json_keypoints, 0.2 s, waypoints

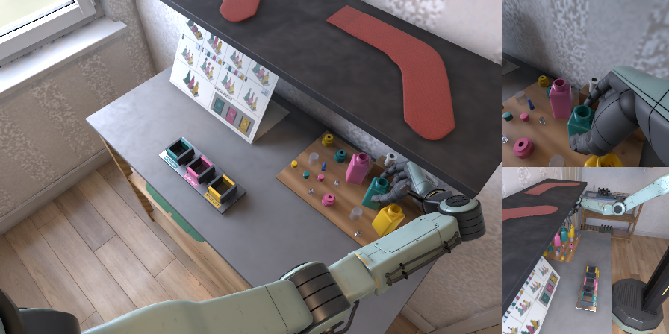R 767 104 100, -22 47 -85, 89 46 2, 37, tips 19 17 149, 20 94 150, 8 52 90, -13 49 80. Base. Camera 237 -91 888, 30 46 -83, 83 -56 -1
{"arm": {"points": [794.3, 47.3, 202.8, 742.2, 90.8, 99.9, 792.6, 116.8, 100.9], "thumb": [18.9, 17.5, 148.6], "index": [19.8, 94.2, 150.0], "middle": [7.8, 52.5, 89.7], "ring": [-13.2, 48.5, 79.9]}, "base": [0.0, 0.0, 0.000]}

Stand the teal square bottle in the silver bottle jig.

{"arm": {"points": [794.3, 47.2, 202.7, 745.6, 92.4, 99.8, 789.1, 114.8, 100.7], "thumb": [19.9, 23.5, 148.6], "index": [19.8, 89.2, 150.0], "middle": [7.8, 52.1, 89.6], "ring": [-13.7, 48.4, 79.9]}}
